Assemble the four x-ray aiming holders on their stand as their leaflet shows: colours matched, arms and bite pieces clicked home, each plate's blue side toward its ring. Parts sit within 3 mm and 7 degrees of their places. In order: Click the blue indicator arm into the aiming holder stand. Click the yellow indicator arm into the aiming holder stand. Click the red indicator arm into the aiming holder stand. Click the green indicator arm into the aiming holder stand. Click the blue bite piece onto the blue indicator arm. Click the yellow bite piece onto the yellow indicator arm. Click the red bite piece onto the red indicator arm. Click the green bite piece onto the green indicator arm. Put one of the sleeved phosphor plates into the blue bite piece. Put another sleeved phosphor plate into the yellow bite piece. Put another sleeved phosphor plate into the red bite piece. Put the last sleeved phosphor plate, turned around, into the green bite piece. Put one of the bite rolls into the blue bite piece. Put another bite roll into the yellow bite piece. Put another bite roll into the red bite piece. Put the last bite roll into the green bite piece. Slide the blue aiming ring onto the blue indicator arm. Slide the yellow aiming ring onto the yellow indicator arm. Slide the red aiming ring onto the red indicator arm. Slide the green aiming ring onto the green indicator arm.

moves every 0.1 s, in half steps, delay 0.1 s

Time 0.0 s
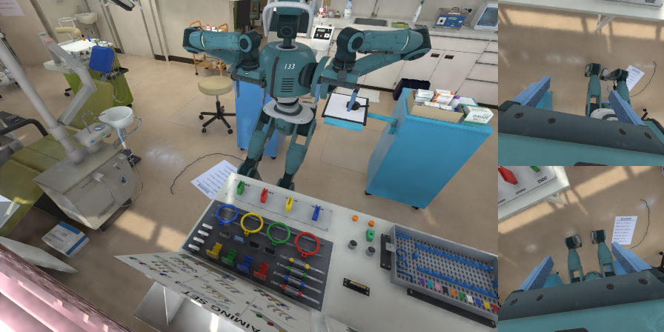C543 R502611471500600500415500552110e443568517 L577605446499600501415499552110e646560474

hold
R500496500 L500496500
R500486500e500486500 L500486500e500486500
R500470500e500470500 L500472500e500470500
R500458500e500458500 L500458500e500458500
R500450500e502454500 L500448500e498454501
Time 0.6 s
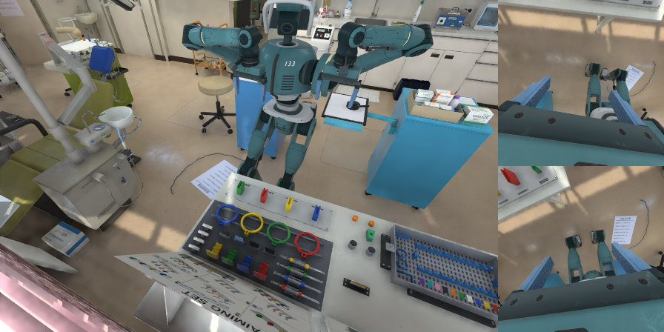C543 R502607471500600500415500552110e443565517 L577600446499600501415499552110e646557474

R500450500e502454500 L500448500e498454501
R500456500e500458500 L500456500e500458500
R500456500e500458500 L500458500e500458500
R500458500e500458500 L500458500e500458500
R500460500e500458500 L500460500e500458500
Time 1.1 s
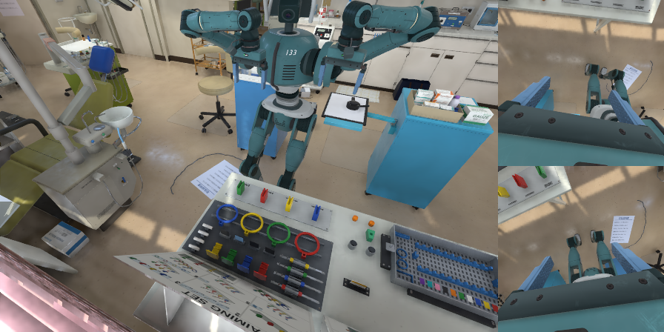C543 R502594471500600500415500552110e443553517 L577587446499600501415499552110e646545474

R500460500e500460500 L500460500e500458500
R500460500e500460500 L500460500e500458500
R500460500e500460500 L500460500e500460500
R500462500e500460500 L500460500e500460500
R500466500e498462500 L500466500e502462499
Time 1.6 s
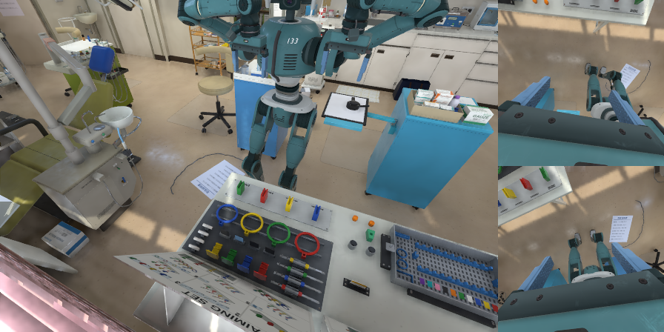C543 R502583471500600500415500552110e443542517 L577576446500600501415499552110e646534474

R500480500e496470499 L500480500e503472497
hold
hold
R500498500
hold
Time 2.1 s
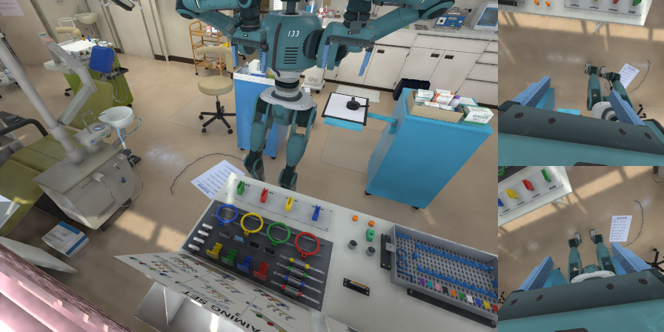C543 R502580471500600500415500552110e443536517 L577573446499600501415499552110e647528474

hold
B502500499
B510501497
B523501494
B536502490
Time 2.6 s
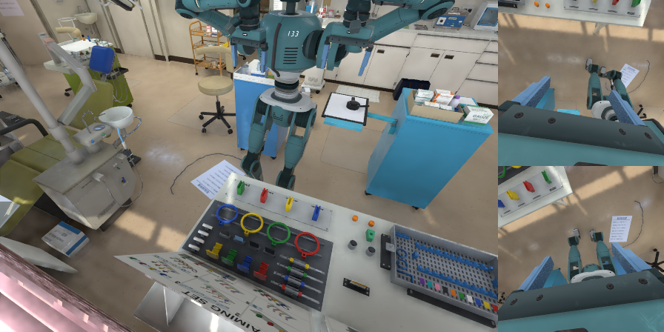C543 R501579469500600499415500553110e442536516 L576573444499600501415499553110e646528472

B547502486
B556503483
B562503482
B564503482
B562502482
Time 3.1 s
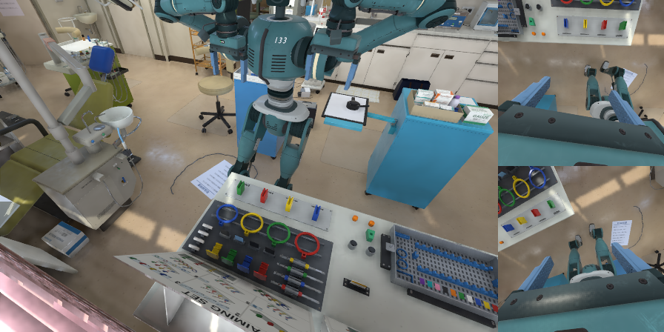C543 R482579447500600499418500557110e428536499 L556573418499600501418499557110e629528445

B558502483
B552502485
B543502487
B531502490
B518501494
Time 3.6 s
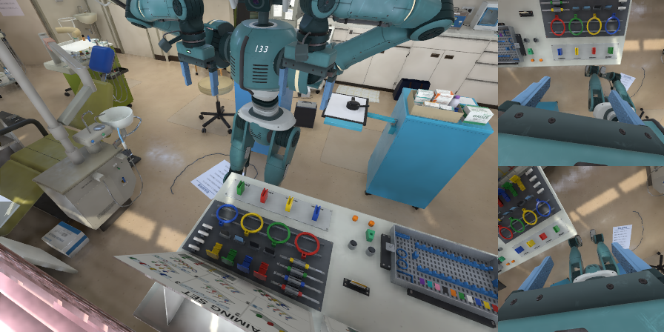C543 R463579426500600500422500562110e411536480 L534573393500600501422499562110e608528414

hold
hold
hold
hold
hold
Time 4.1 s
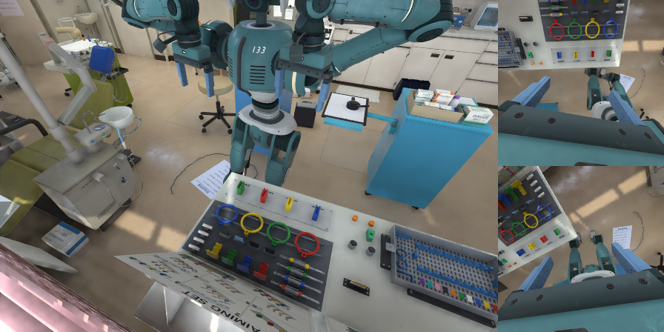C543 R461579425500600499422500562110e408536478 L533573391500600501422499562110e605528410

hold
hold
hold
L498500500
L493502502503498505500
L485504509508494510500
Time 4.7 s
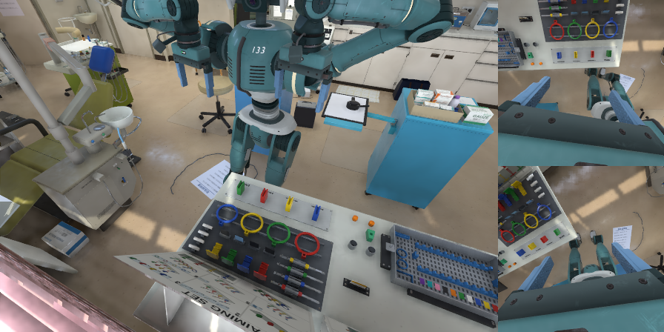C543 R461579424500600500422500562110e408536478 L532573391500600501422499563110e605528409

L478506513514490518500e508510500
L469506515519486523500e510510502
L460502519524482529500e511516499
L451498523529478534500e514522495
L443490521536474538500e516526494
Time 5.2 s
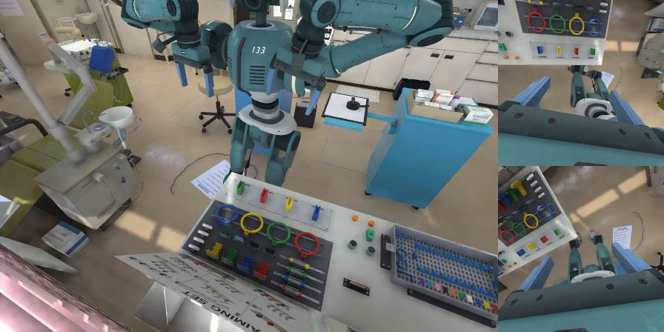C543 R461579425500600500422500562110e408536478 L526574394482597514418477552110e607531409

L437480519541468543500e516528496
L433468514548462547500e516532496
L431456505556458547500e517536492
L431444489562454549500e515540489
L434432469568448548500e515544489
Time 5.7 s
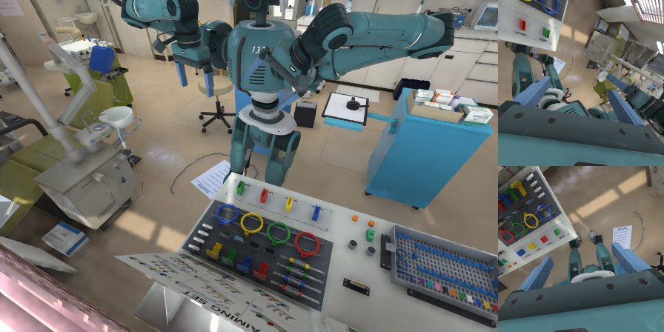C543 R461579425500600500422500562110e408536478 L509567399439570537426433507110e611539407

L443428448577444546500e515546489
L455430425585442546500e512550486
L468440399593440542500e508552484
L481460378600440538500e508552485
L492488362607440533500e506552485
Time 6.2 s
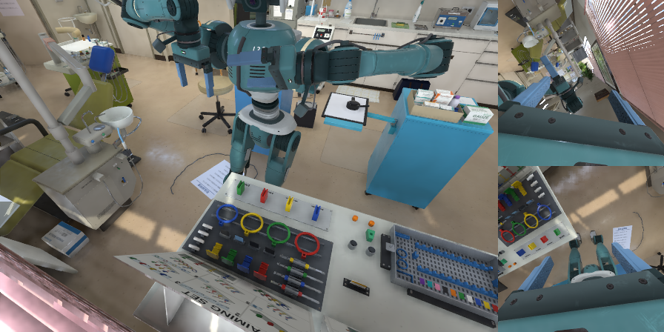C543 R461579425500600499422500562110e408536478 L495549382404512524474439425110e614551404

L504524354611440528500
L512562355616442523500
L517600366617446517500
L521634386619448511500
L525654407618448505500
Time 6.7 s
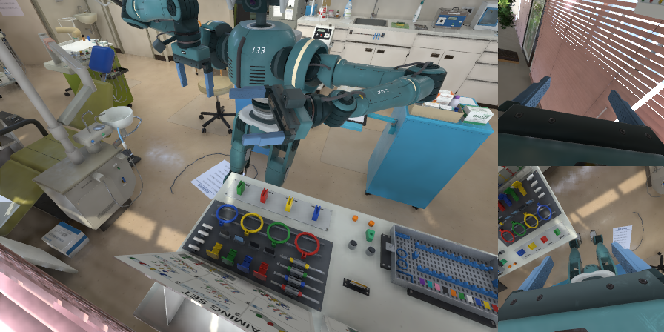C543 R461579424500600500422500562110e408536478 L496560345406494468528536411110e613564399

L534656430613448502500
L550650449606448498500
L563632462596446495500
L574616477588442495500
L579602491582442494500
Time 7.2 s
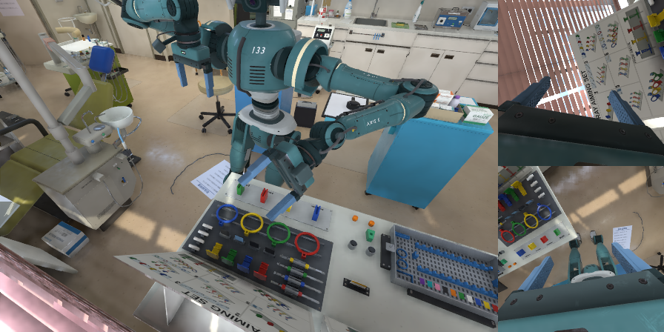C543 R461579424500600500422500562110e408536478 L506599328430543443551586502110e611572396

L577590505576444492500
L574576519570446491500
L569564530564448491500e497502495
Re502498500 L563554537558452490500e497496497
L553544542552458488500e497500495
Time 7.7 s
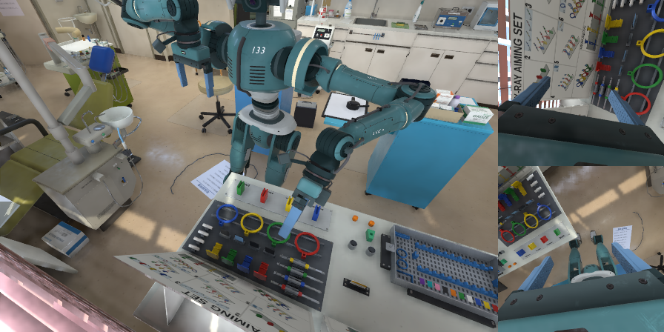C543 R461579424500600500422500562110e408536478 L526622330461583460534554577110e610574395

L552534546550460488500e497502495
L545526544544466488500e499502498
L536518538536472488500e499502496
L527512534529478491500e499502496
L522508528523482491500e499502498
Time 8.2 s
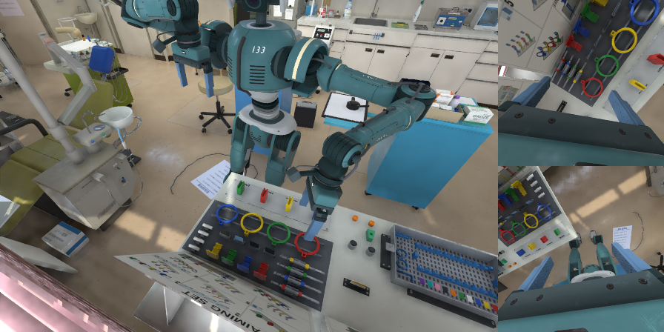C543 R461579424500600500422500562110e408535478 L539630341480597488508514599110e609574394

L517504523517488492500e500502498
L509502515512492495500e500500498
L505500505
hold
L500500500
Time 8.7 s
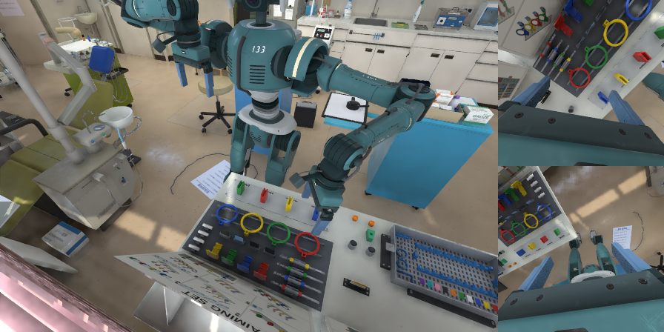C543 R461579424500600500422500562110e408535478 L542631346486599499497500600110e609574394

hold
hold
L499504487500502500500
L498510475500506498500
L497526462499510496500
L498544452498516493460
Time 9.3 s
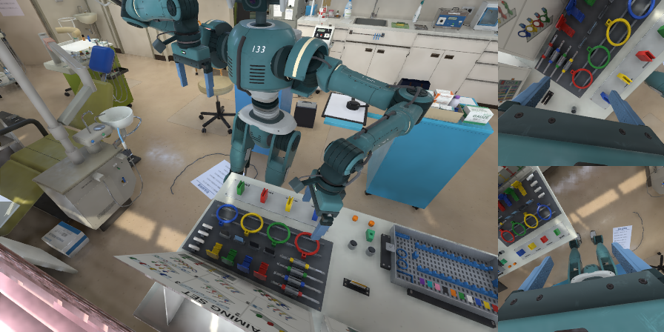C543 R461579425500600500422500562110e408535478 L542633343487599500500500600110e607575392

L498562444498522493460
L498576435498528491460
L498586434499530489460
L498586435499530489460
L498582442498528491460
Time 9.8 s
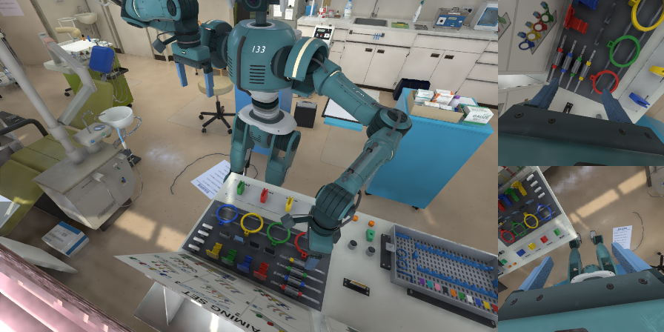C543 R461579424500600499422500562110e408535478 L541651327494600501523500597075e595586384

L498572452498524493460
L499556465497516495460
L498540475499510496466
L500526484499506498500
L501516490
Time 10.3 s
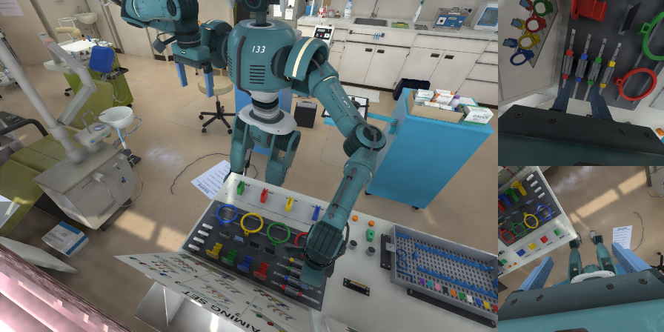C543 R461579424500600499422500562110e408535478 L540667316499600502539499592030e580596379

L501510496498502500500
hold
hold
L500500498
hold
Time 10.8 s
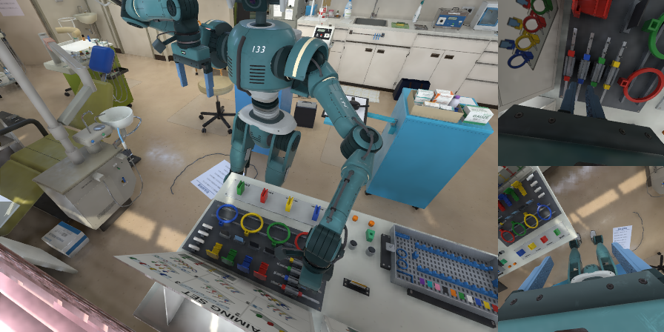C543 R461579424500600500422500562110e408535478 L540669316499600501540500592018e578597378

hold
hold
L500508500
L500516498
L500524498
L499528498
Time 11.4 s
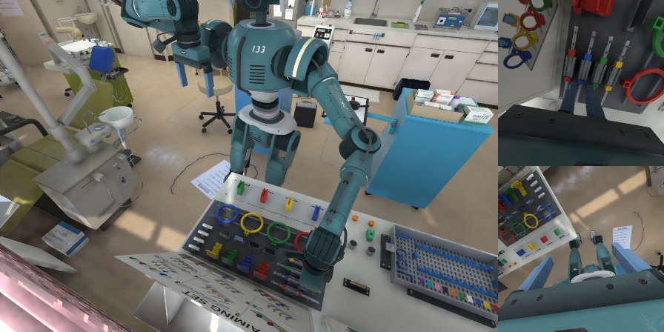C543 R461579424500600500422500562110e408535478 L541671315499600501540500592018e577597378

L500524500
L500518500
L500510500
hold
hold
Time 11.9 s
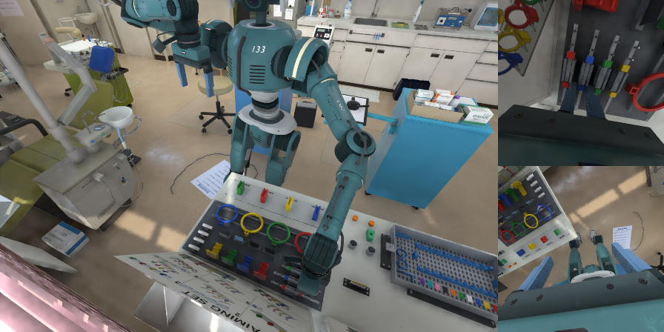C543 R461579424500600500422500562110e408535478 L540676315499600501540500592018e575600378

L500500500502500500481
hold
hold
hold
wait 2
L500488500
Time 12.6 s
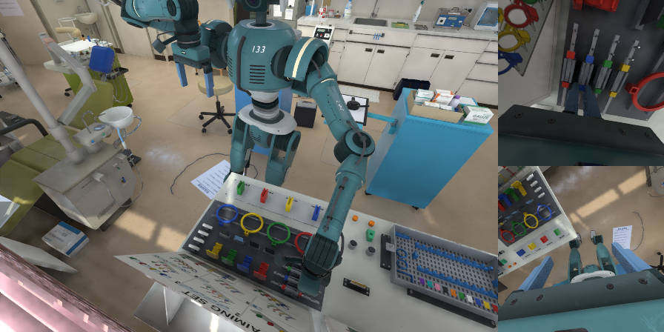C543 R461579424500600500422500562110e408535478 L540676315499600501540499592010e574600378

L501474502500498500500
L505464514500490500500
L509462529500482500500e551474511
L518466552498470501500
L522470569498458501500
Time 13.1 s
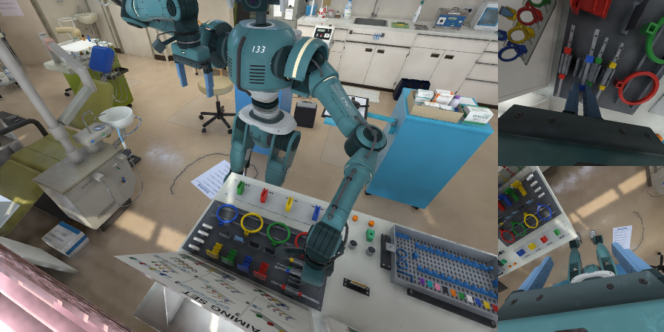C543 R461579424500600500422500562110e408535478 L542668319499600500531500595010e581596379

L528476585500446502500
L531480597499436504500
L534484603499428506500
L534488603499424506500
L533492605499422506500
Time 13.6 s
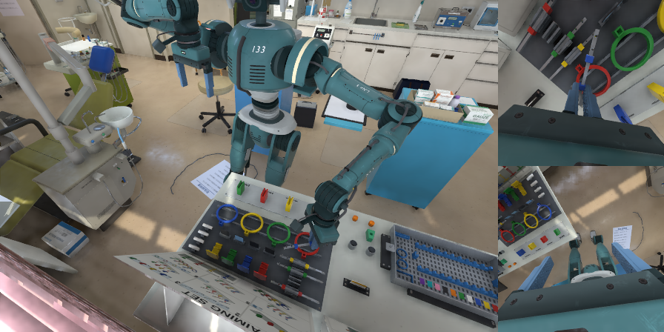C543 R461579424500600500422500562110e408535478 L551663343498600497476503597010e604584390

L533496605498422508500
L534498603498424508500
L532500601500432508500
L529504590500444506500
L524508576500454506500e512464528
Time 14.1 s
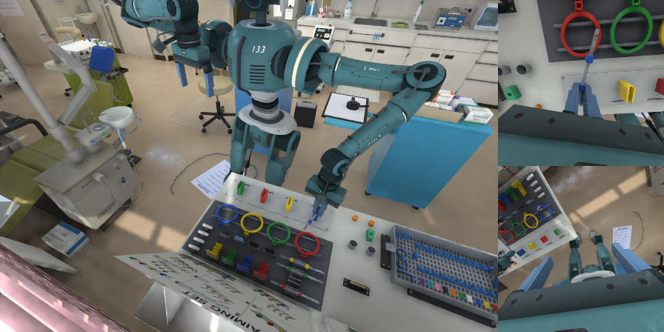C543 R461579425500600500422500562110e408535478 L560662371496600492421502561010e615563401

L519510556501468504500
L513512538500478502500
L509510523500488500500
L505506514500494500500
L502504507502496500500
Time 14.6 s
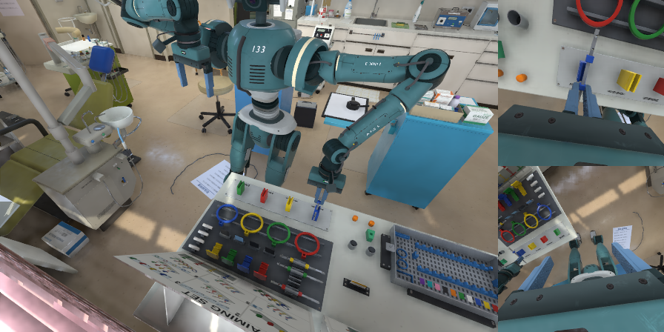C543 R461579424500600500422500562110e408535478 L564664382496600491409500541010e617557406

L503504505
hold
L500500500
hold
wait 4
L502504500498498501500
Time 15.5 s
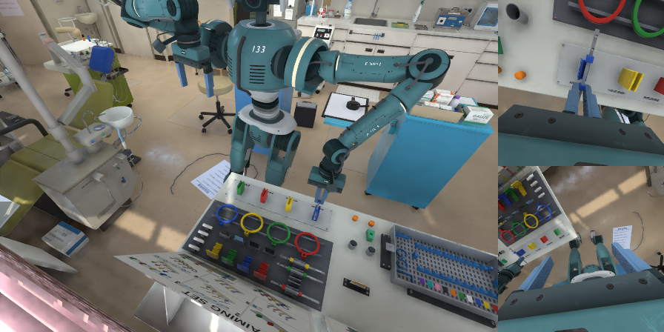C543 R461579424500600500422500562110e408535478 L564665383496600492408500540010e617557406

L502508499
L502510499
L500508498
L499504498
L499502496500500498500
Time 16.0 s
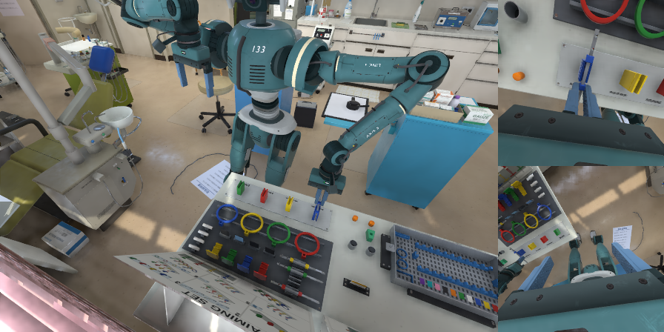C543 R461579424500600500422500562110e408535478 L564667383495599491408499539010e617558405

L499504496505500497500
L499506498509500496500
L500506500512500495500
L500506500514500495512
hold
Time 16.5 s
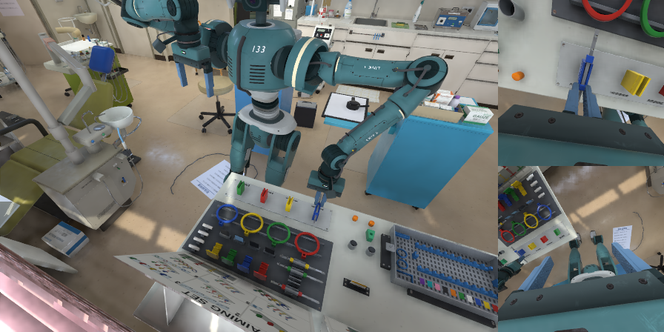C543 R461579424500600500422500562110e408535478 L564668382499600498408500539010e616561404

hold
hold
hold
hold
L500488500
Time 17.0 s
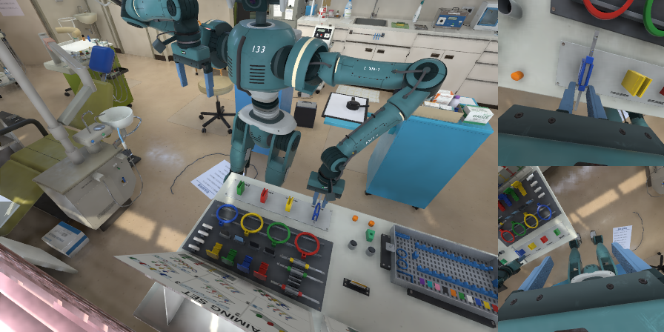C543 R461579424500600500422500562110e408535478 L564668382500600500408499539022e616562403

L500476500500502500500
L499474498500516500500
L497480495500532500519
L496486491500554500500
L495492488500572498500
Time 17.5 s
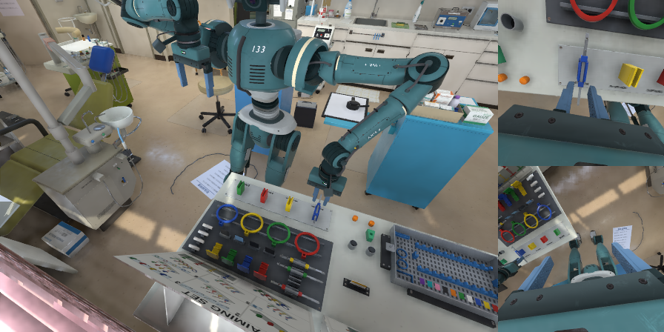C543 R461579424500600500422500562110e408535478 L564663382499600500416499554031e616559405

L495498486500584498500
L493500486500592500500
L495500488500594500500
L495500486500594500500
L495500486500590500500
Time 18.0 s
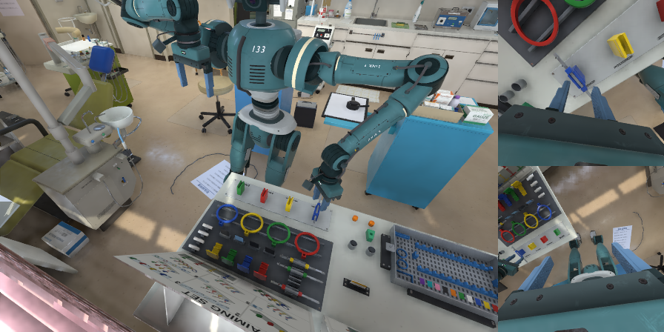C543 R461579424500600500422500562110e408535478 L562662378500600501480499598041e616560403

L495500486500582500500
L496506491500564500500
L496510493498544500500
L497518495498522500500
L500522498500508500500
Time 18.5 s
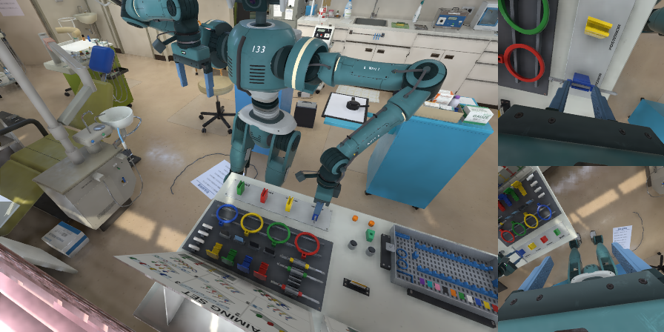C543 R461579424500600500422500562110e408535478 L561664375500600501538499592041e615562401

L502522500
L502522500
L502522500
hold
hold
hold
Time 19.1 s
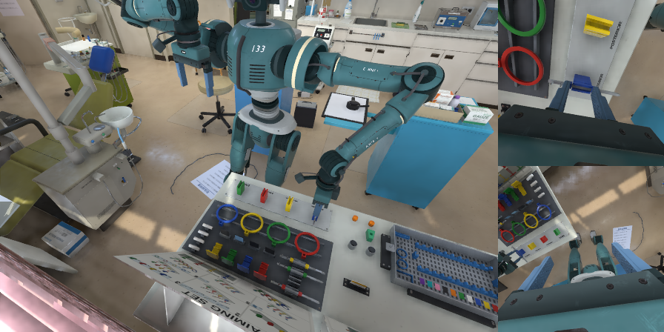C543 R461579425500600499422501562110e408535478 L561666375500600501540499592041e614564400

L502508500
L500494500
L498478493500500500500
L494464484498500500478
L488470464
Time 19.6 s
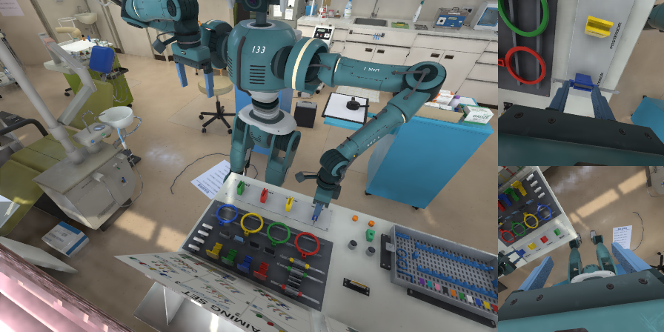C543 R461579424500600500422500562110e408535478 L561663374500600501540499592041e615563401

L483482444
L477496420
L471506404
L468514397
L469520395
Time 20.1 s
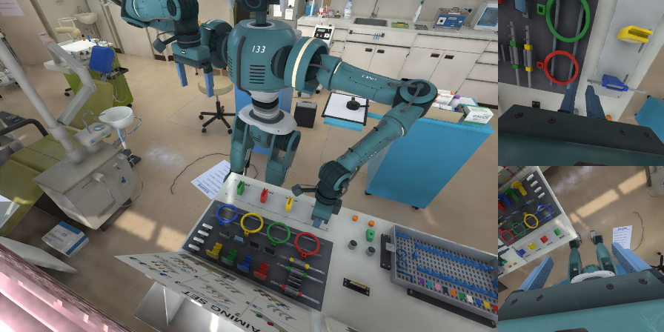C543 R461579424500600499422500562110e408535478 L555660355500600501540499592019e611573396

L470524398e441570456
L472524406e436560459
L479522427498500500500e446546470
L486522451
L492516467
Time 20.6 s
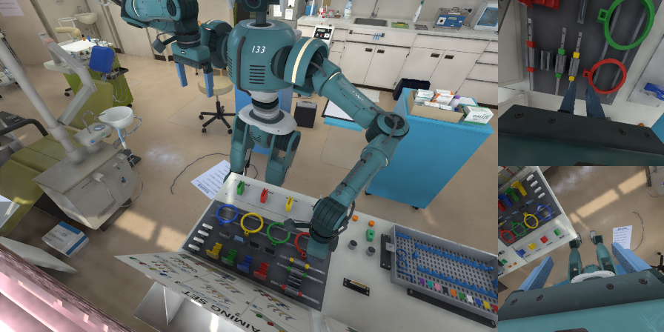C543 R461579424500600500422500562110e408535478 L547666332499600502540499591019e596591386

L495510480
L498506491
L501504496
L500502498
hold
